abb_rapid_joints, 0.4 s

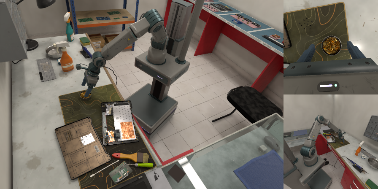R joints -24 45 -40 97 -139 -26 -8, 680 -83 835, 38 -19 -91, -46 -89 -1, 91. Torso joints 435. Base. Camera 1114 617 1615, -59 -39 -71, -64 76 12
MoveAbsJ [-23.7,45.1,-40.2,97.4,-139.3,-26.2,-7.9], vmax, fine, tool0;
g_MoveTo 90.6;
Set_torso [434.7];
Set_base [0.0,0.0,0.0];

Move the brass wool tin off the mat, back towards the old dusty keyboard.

MoveAbsJ [-20.7,48.4,-36.0,97.6,-136.1,-21.7,-10.7], vmax, fine, tool0;
Set_base [0.1,0.0,0.0];
